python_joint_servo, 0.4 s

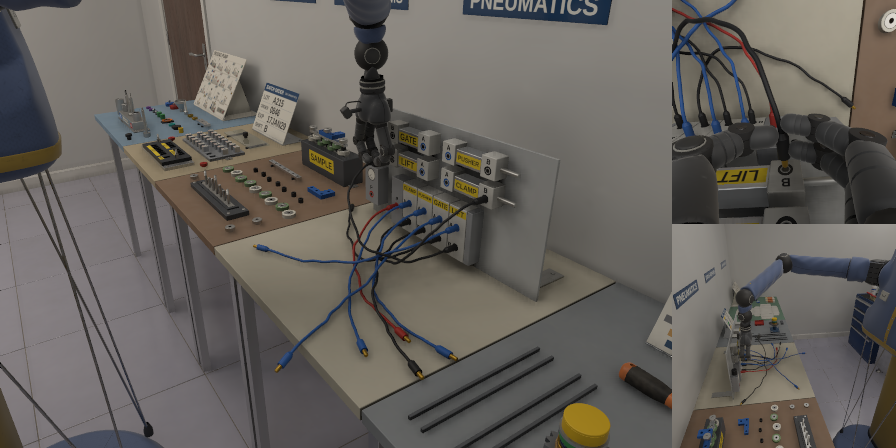R joints 95 35 -111 91 -71 2 67, 841 -229 197, 4 0 -100, 19 98 0, 5, tips 0 -17 159, 15 6 161, -15 16 161. Torso joints 872. Base. Camera 41 -1212 639, 51 74 -43, 82 -58 -3
arm.servo_j([1.664, 0.611, -1.940, 1.583, -1.233, 0.026, 1.163])
arm.gripper.move(0.005)
arm.move_thumb(0.000, -0.017, 0.159)
arm.move_index(0.015, 0.006, 0.161)
arm.move_middle(-0.015, 0.016, 0.161)
torso.move(0.872)
base.move(0.000, 0.000, 0.000)

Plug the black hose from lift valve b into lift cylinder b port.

arm.servo_j([1.655, 0.606, -1.936, 1.563, -1.224, 0.022, 1.163])
arm.gripper.move(0.000)
arm.move_thumb(0.000, -0.012, 0.157)
arm.move_index(0.015, 0.002, 0.158)
arm.move_middle(-0.015, 0.011, 0.159)
